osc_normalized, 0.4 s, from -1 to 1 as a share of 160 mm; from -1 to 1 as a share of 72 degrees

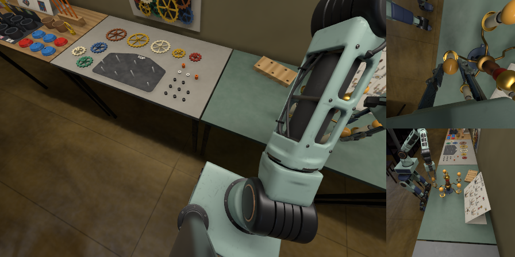R 426 -275 187, 0 1 -100, 89 46 0, 42. Base. Camera -24 162 683, 40 18 -90, 42 -91 0

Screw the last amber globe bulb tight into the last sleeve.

[0.000, 0.000, 0.000, 0.006, 0.003, 0.002, 0.20, 0.000, 0.000, 0.000]
